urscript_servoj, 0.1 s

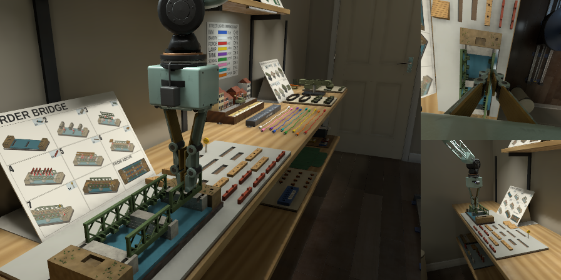R joints -28 49 80 0 51 119, 835 426 136, 0 0 -100, -100 2 0, 5. Torso joints 163. Camera 490 1019 430, 42 -86 -29, -90 -44 0
servoj([-0.4870, 0.8514, 1.4009, 0.0005, 0.8926, 2.0748])
rq_move(248)
set_torso([0.163])

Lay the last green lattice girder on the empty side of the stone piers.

servoj([-0.4881, 0.8580, 1.3974, 0.0004, 0.8897, 2.0672])
rq_move(255)
